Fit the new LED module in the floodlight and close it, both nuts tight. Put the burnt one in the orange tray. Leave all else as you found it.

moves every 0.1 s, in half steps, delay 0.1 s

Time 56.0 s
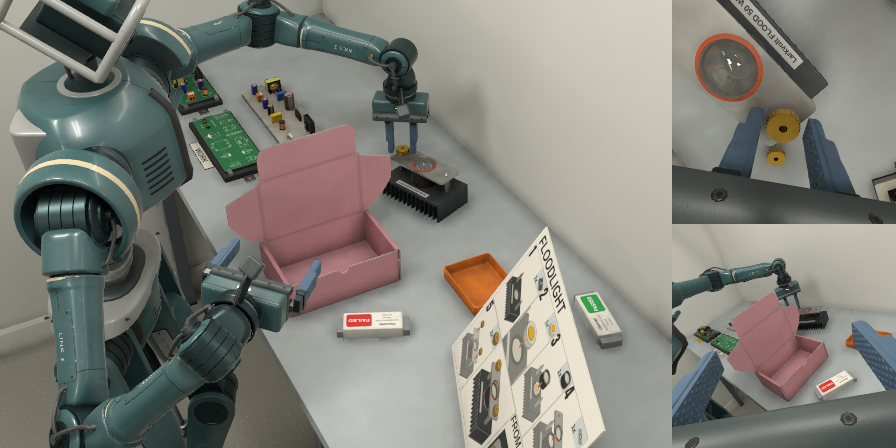C538 R464720515531512594594512468110e395766476 L516795685500600500405500533035e445728710

L500500500500612498500
L500500500500614498500
L500500500502606498500
L500500500502566498500
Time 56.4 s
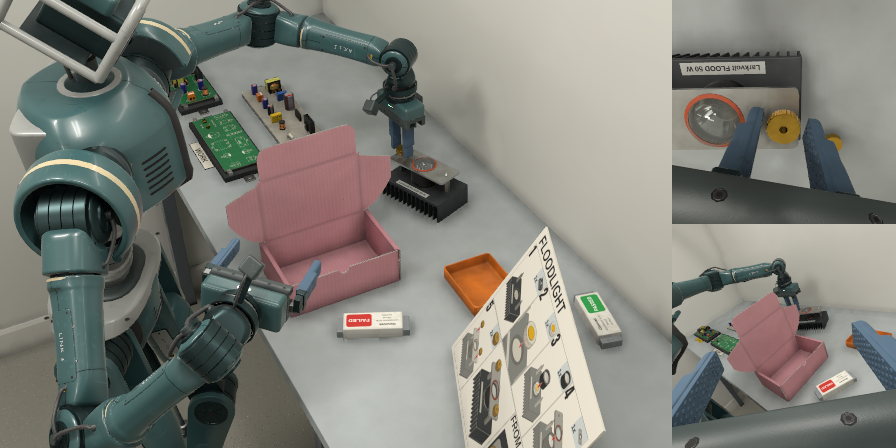C538 R464720515531512594594512468110e395766476 L516795685500600500460500592035e445728710

L500498500500524500500
hold
L502500500500500500465
hold
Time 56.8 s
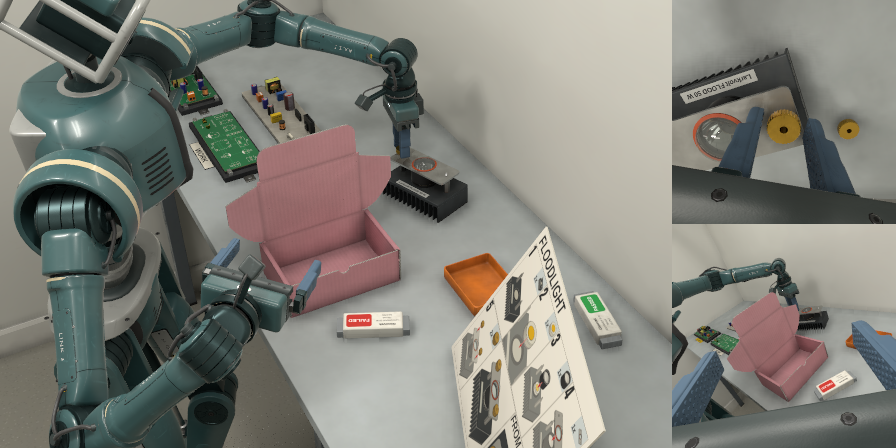C538 R464720515531512594594512468110e395766476 L516795685500600500479500598035e445728710

L500500500
hold
L500500498500492500500
L500500498500454500500
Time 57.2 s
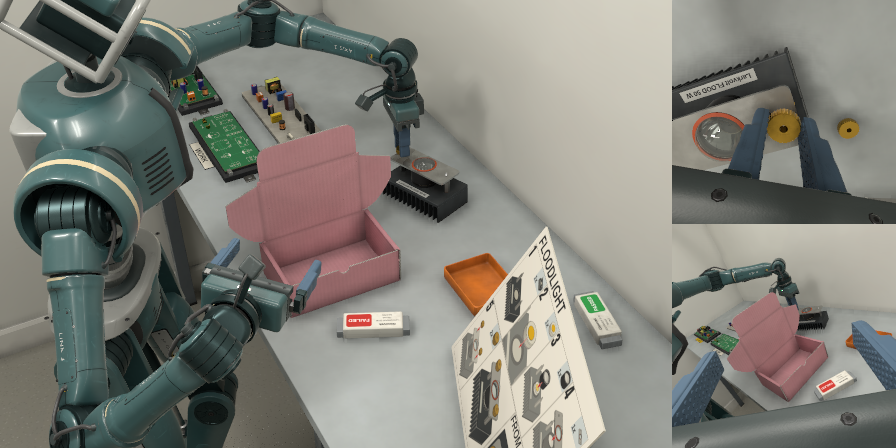C538 R465720515531512594594512468110e395766476 L516795685500600500478500598027e445728710

L500500498498412502500
L500500498498392502500
L500500500498388502500
L498500500500388502500
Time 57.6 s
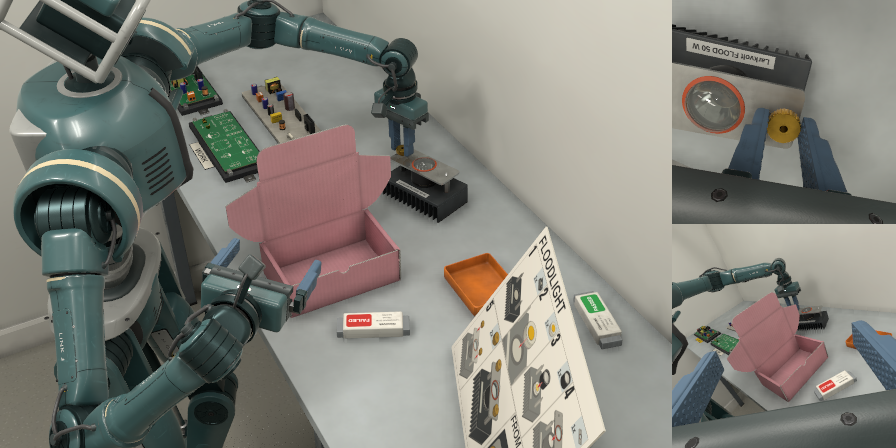C538 R465720515531512594594512468110e395766476 L516795685500600500425500566027e445729710

L498500500500386502500
L498500500500388504500
L498500500498388504500e502496500
L498500500498388504500
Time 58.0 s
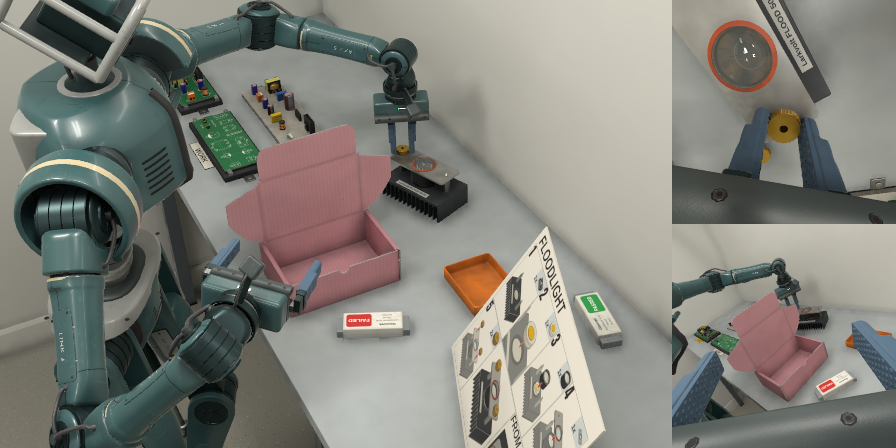C538 R465720515531512594594512468110e395766476 L516795685500600500400500490027e445730710

L498500500500386504500
L498500500500388504500
L496500500498388504500
L496500500498388504500
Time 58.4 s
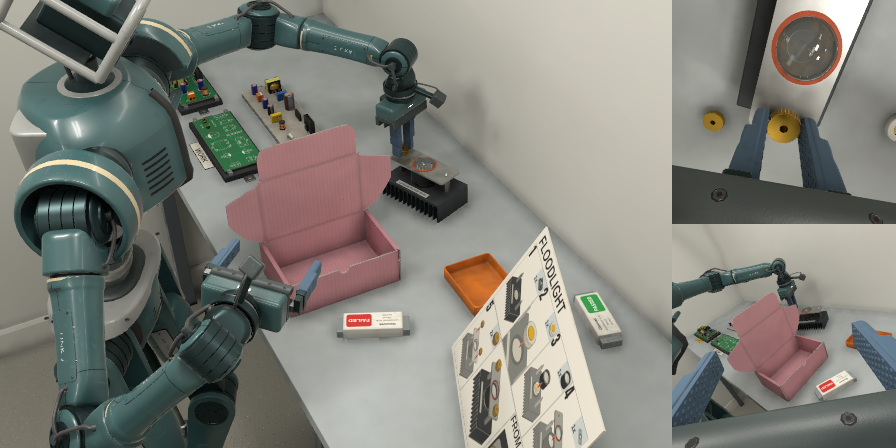C538 R465720515531512594594512468110e395766476 L516795685501600501432501427027e445729710

L496500498498386504500
L496500498498386504500
L496500498496386504500
L496500498496388504500
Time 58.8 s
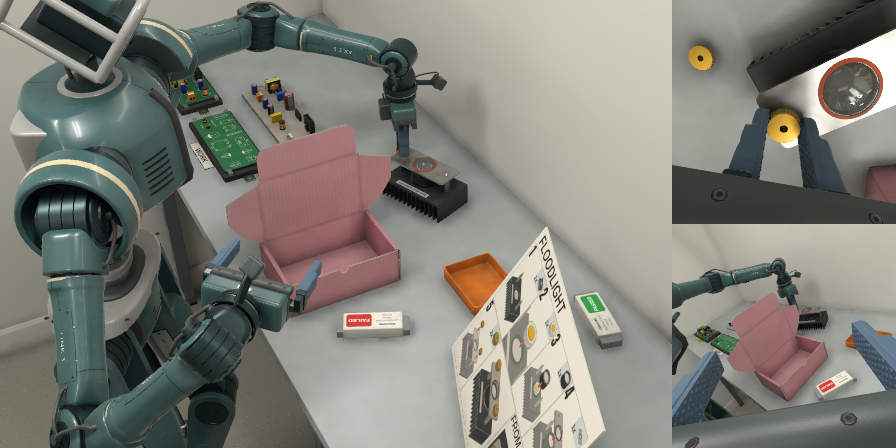C538 R465720515531512594594512468110e395766476 L516795685501600501508501400027e445730710

L498500498498388504500
L498500498498388502500
L498500498498388502500
L498500498498388502500
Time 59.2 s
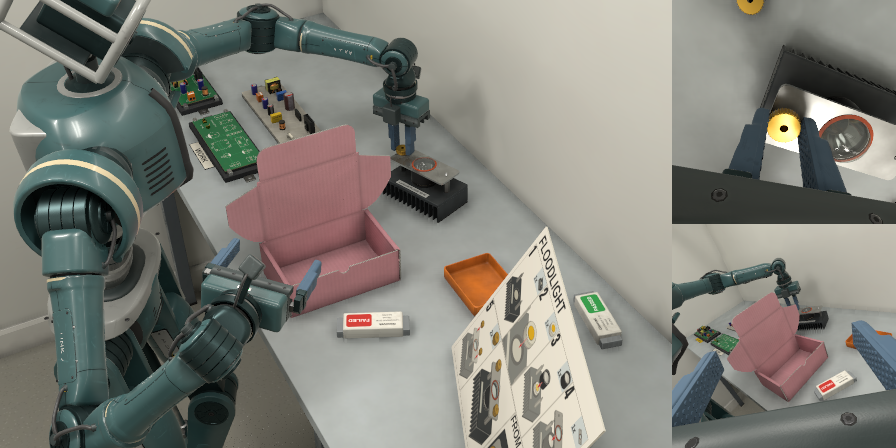C538 R465720515531512594594512468110e395766476 L516795685500600500579500438027e445731710

L498500498498388502500
L498500498498388504500e500498500
L498500498498388504500
L498500498500388504500
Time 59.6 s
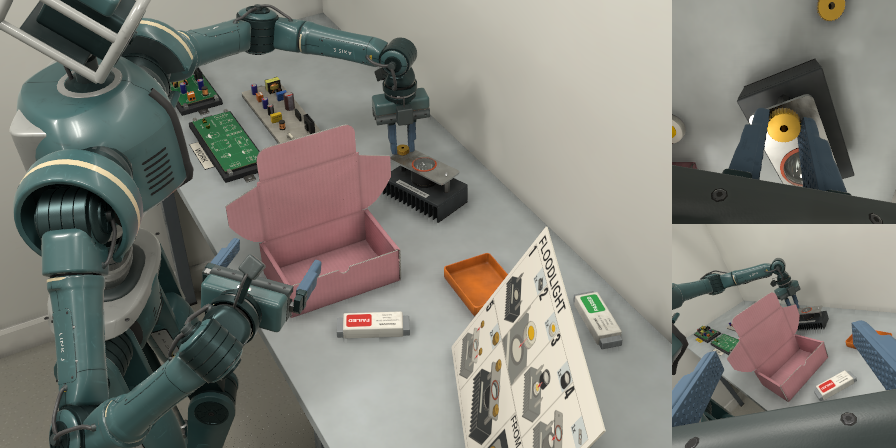C538 R465720515531512594594512468110e395766476 L516795685501600500597499526026e445732710

L498500498500394504500
L498500498498432502500
L498500498498474502500
hold
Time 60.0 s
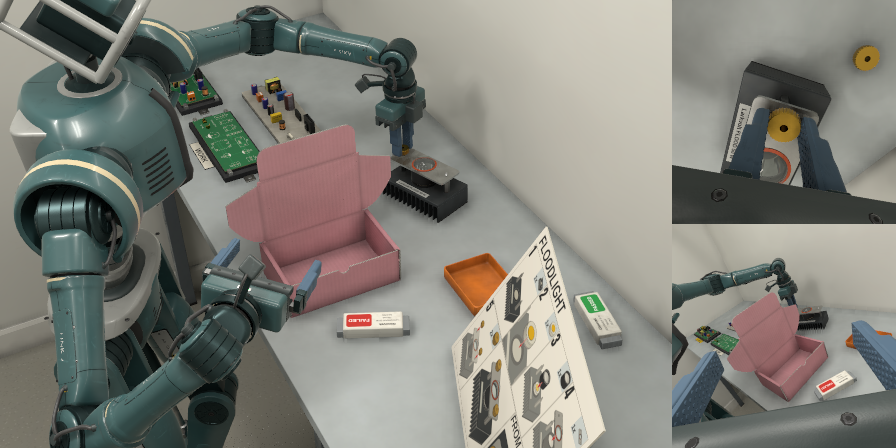C538 R465720515531512594594512468110e395766476 L516795685501600501566499575026e444733710

hold
L498500498498502502510
L498500498498502502509
hold
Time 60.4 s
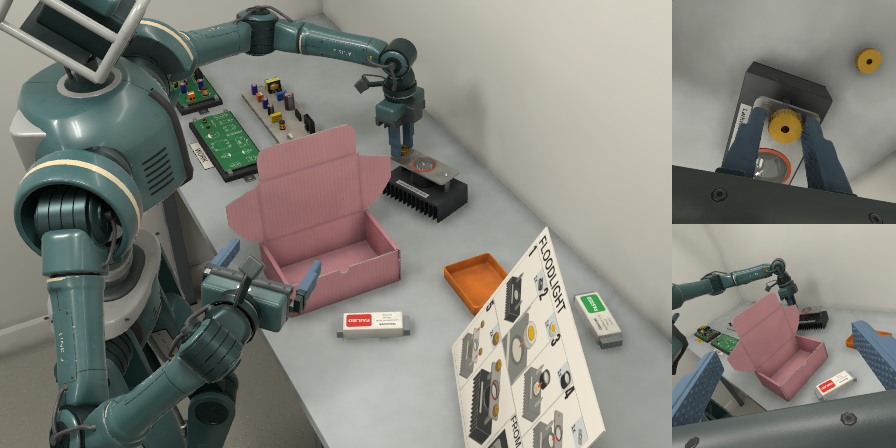C538 R464720515531512594594512468110e395766476 L516795685500600500564500577036e445733710

L502498500500500500500
L502498500500508500500
L500500500500546498500
L500500500500588498500
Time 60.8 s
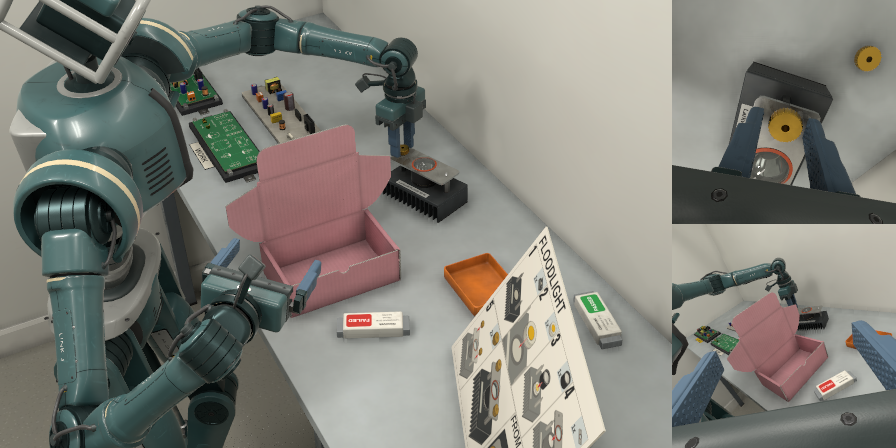C538 R464720515531512594594512468110e395766476 L516794685500600500569500573035e445733709

L500500502500608498500
L500500500500612498500
L500502500500612498500
L500500500502612498500
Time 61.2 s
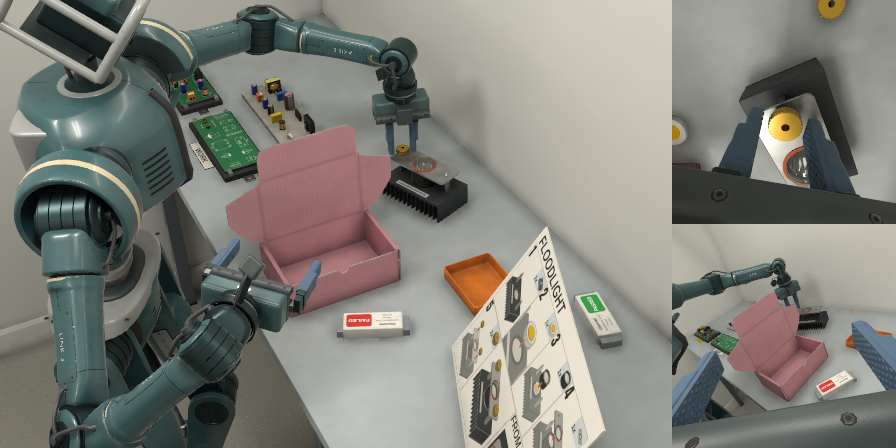C538 R464720515531512594594512468110e395766476 L516794685500600500599500513035e445732710

L500500500502612498500
L500500500500612498500
L500500500500612498500e500490502
L500500500500612498500
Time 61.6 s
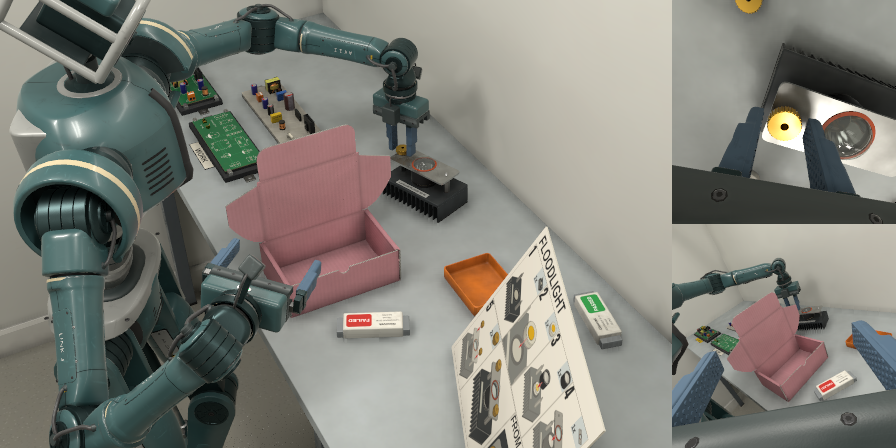C538 R464720515531512594594512468110e395766476 L516795685500600500570500429035e445732710

L500500500500612498500
L500500500500612498500
L500498500500612498500
L500500500500614498500
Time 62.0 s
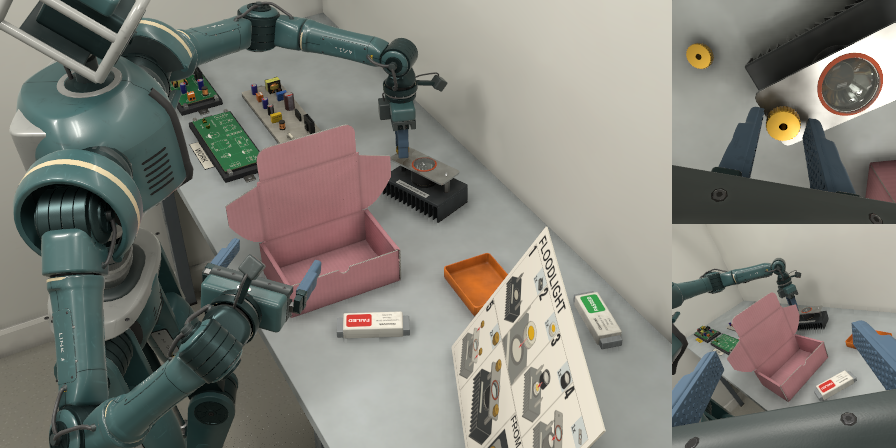C538 R464720515531512594594512468110e395766476 L516795685500600500506500400035e445730710

L500500500500612498500
L500500500500612498500
L500500500500612498500
L500500500500612498500
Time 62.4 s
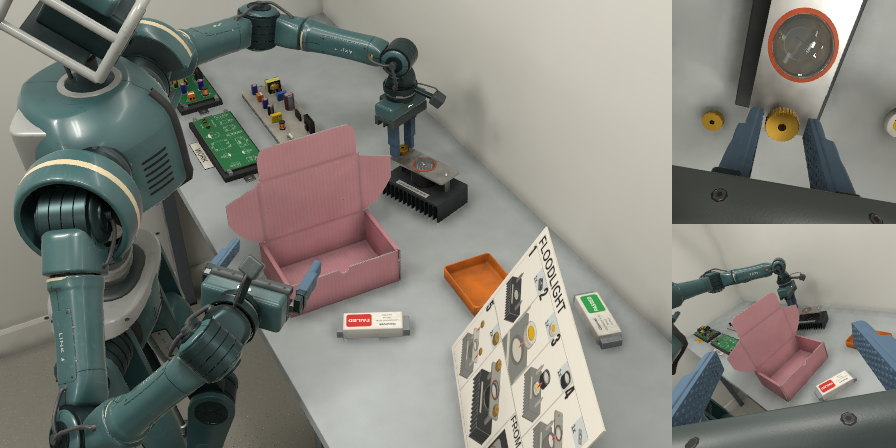C538 R464720515531512594594512468110e395766476 L516794685500600500430500428035e445730710

L500500500500614498500
L500500500500614498500e500490502
L500500500500612498500
L500500500500612498500
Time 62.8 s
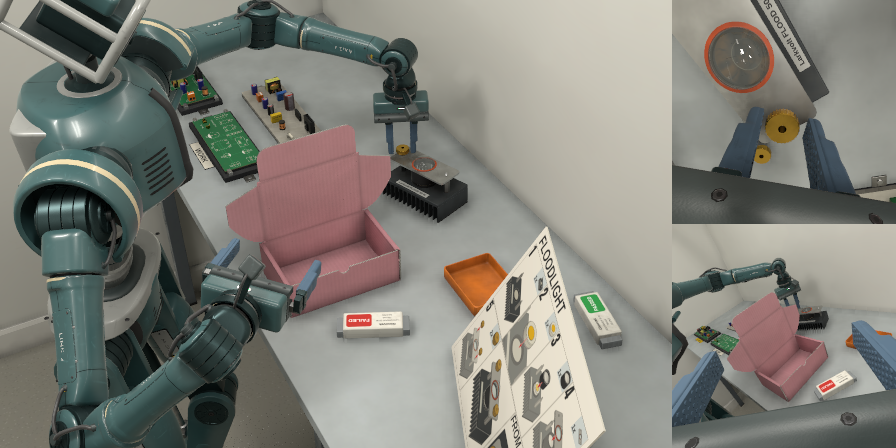C538 R464720515531512594594512468110e395766476 L516795685500600500400500503035e445729710

L500502500500612498500
L500500500500612498500
L500500502500612498500
L500500500500606498500
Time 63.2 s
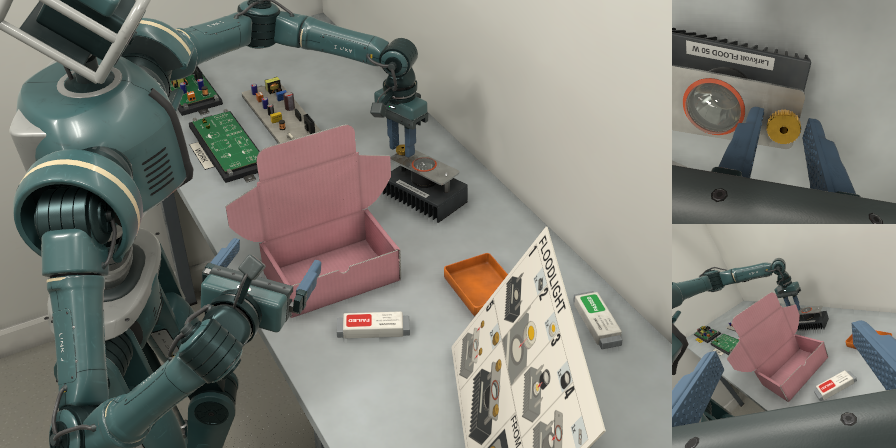C538 R464720515531512594594512468110e395766476 L516794685500600500442500581035e445728710

L500500500500568498500
hold
L500500500500504500500
L500500500500500500465
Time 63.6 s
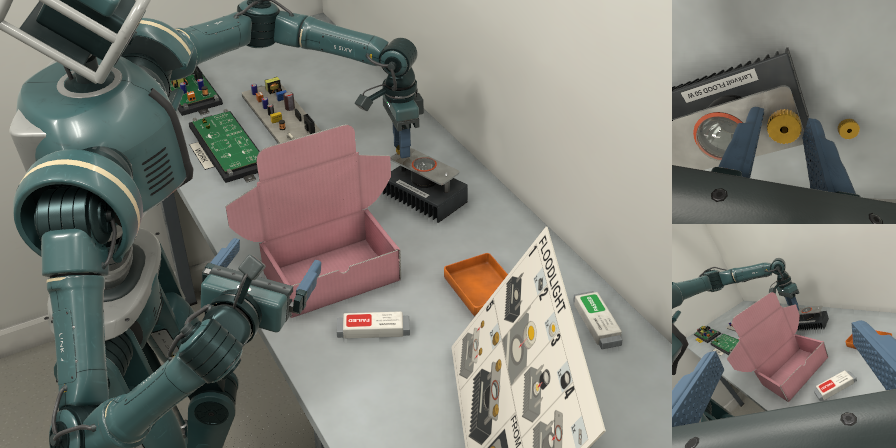C538 R464720515531512594594512468110e395766476 L516795685500600500478500598035e445728710

hold
hold
hold
L500500498500492500500
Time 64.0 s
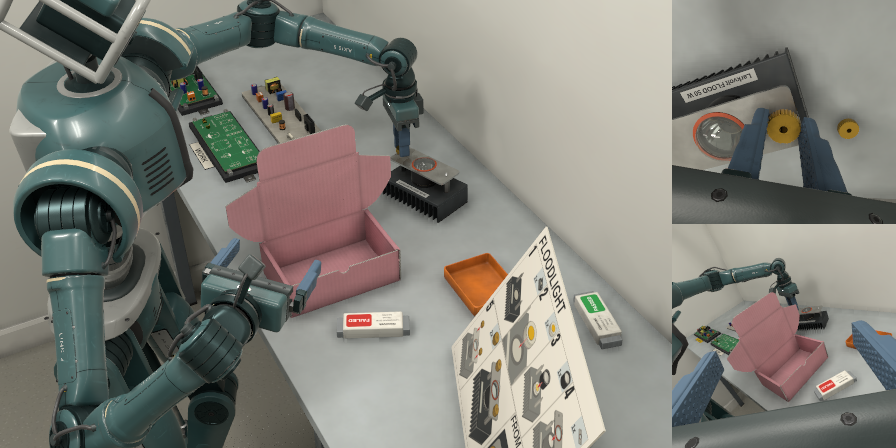C538 R464720515531512594594512468110e395766476 L516795685500600500478500598027e445728710

L500500498500454502500
L500500500500414502500
L500500500500392502500
L500500500500388502500
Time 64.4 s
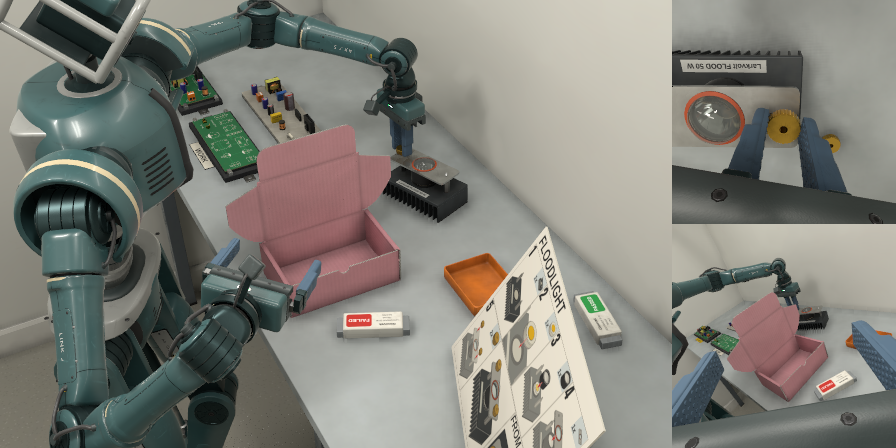C538 R464720515531512594594512468110e395766476 L516795685500600500440500580027e445729710

L500500500500388504500e504496498
L500500500498386504500
L498500500500386502500
L498500500500388502500
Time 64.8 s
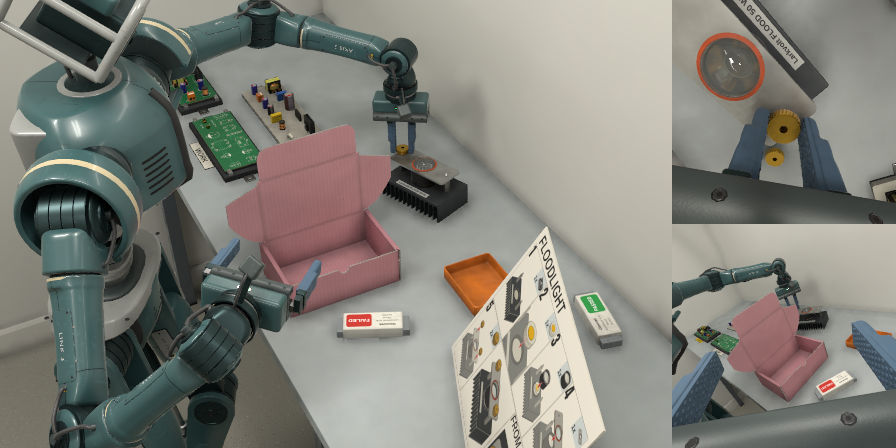C538 R465720515531512594594512468110e395766476 L516794685500600500402500520027e445728710

L498500500500388504500
L498500500498388504500
L496500500498386504500
L496500500498386504500
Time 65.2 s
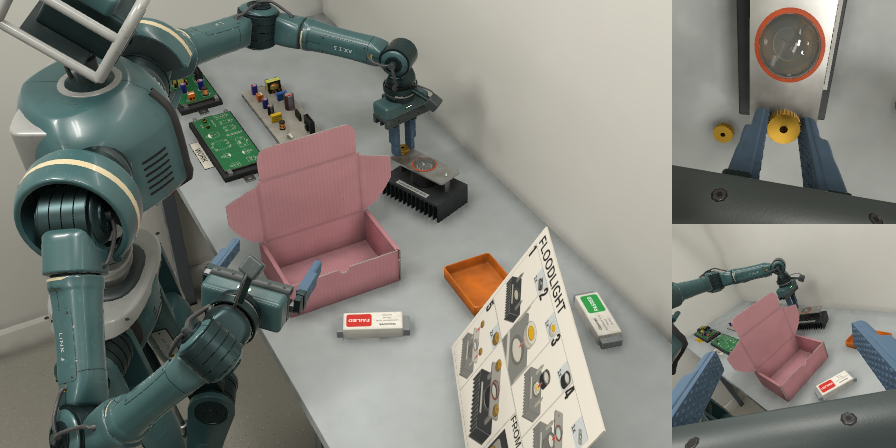C538 R465720515531512594594512468110e395766476 L516794685501600500425501434027e445729710

L496500500498388504500
L496500500498388504500
L496500498498388504500
L496500498496386504500
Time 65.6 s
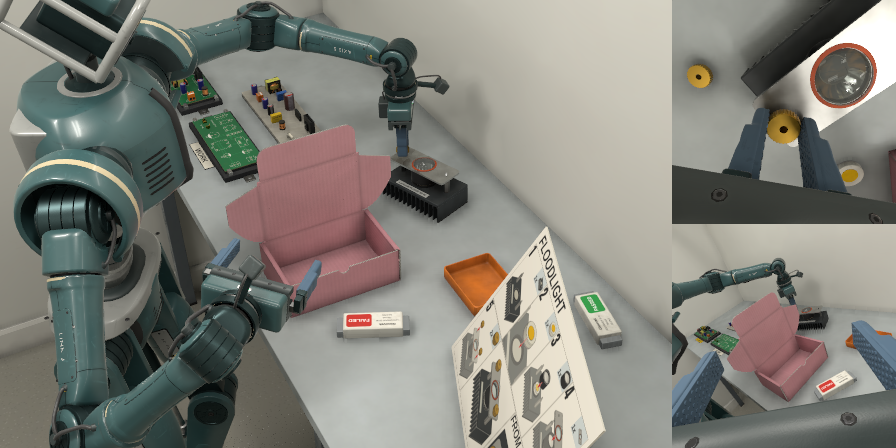C538 R465720515531512594594512468110e395766476 L517794685501600501487501401027e445730710

L496500498496388504500
L496500498496386504500
L496500498498388504500e500498500
L496500496498388502500
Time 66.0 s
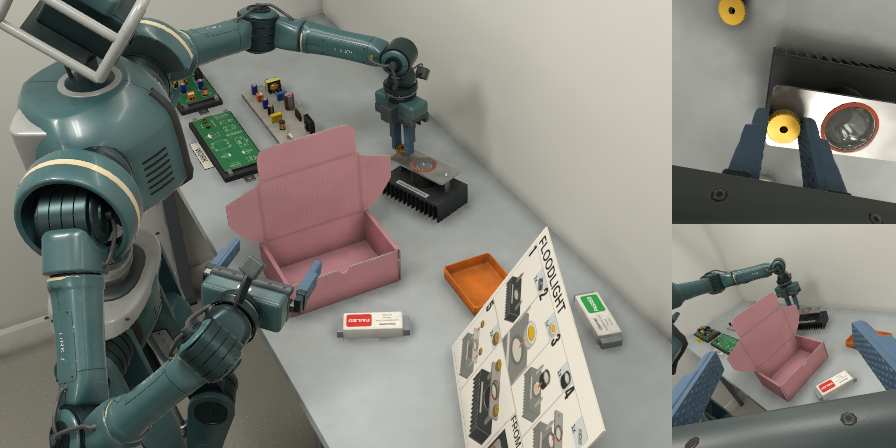C538 R465720515531512594594512468110e395766476 L516794685501600501564500424027e445731710

L496500496498388502500
L498500496498388502500
L498500496498388504500
L498498496498388504500
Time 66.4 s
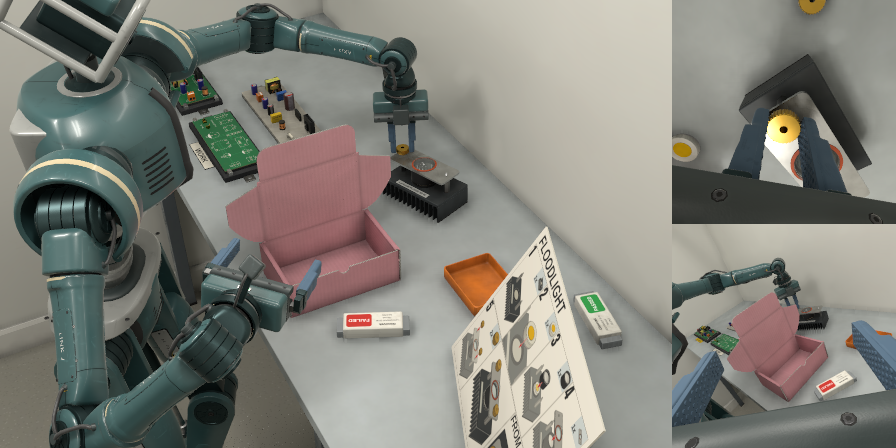C538 R465720516531513594594512468110e395766476 L516794685501600501600499496027e445731710

L498500496498388502500
L498500496498396502500
L500500498498434502500
L500500498498474502500
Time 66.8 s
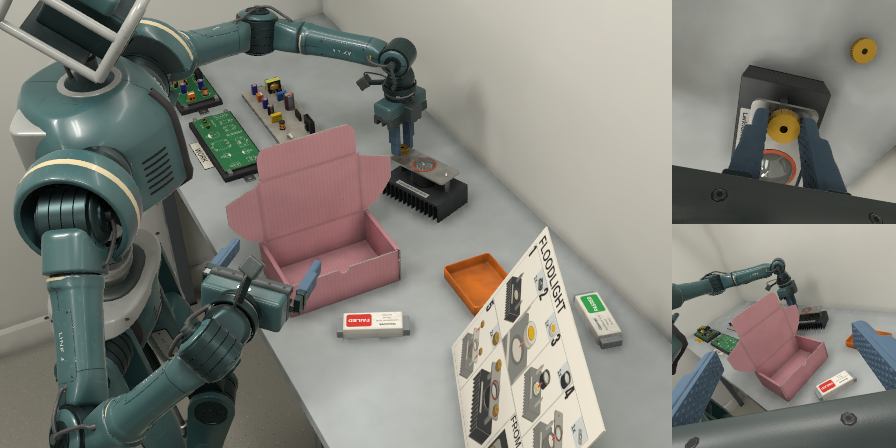C538 R464720515531512594594512468110e395766476 L516794685501600501568499573027e444733710

hold
hold
L500500498498500500510
L500500498498500500509
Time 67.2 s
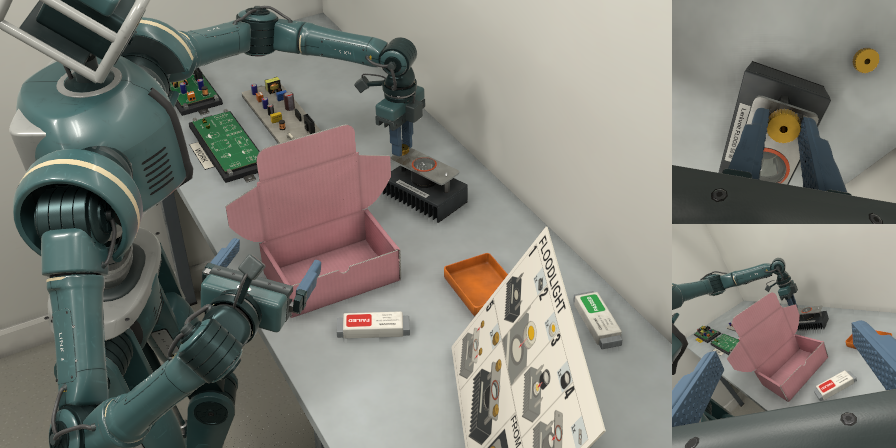C538 R464720515531512594594512468110e395766476 L516794685501600501564499577027e444733710

hold
hold
L500500500500508502500
L500500500500546500500
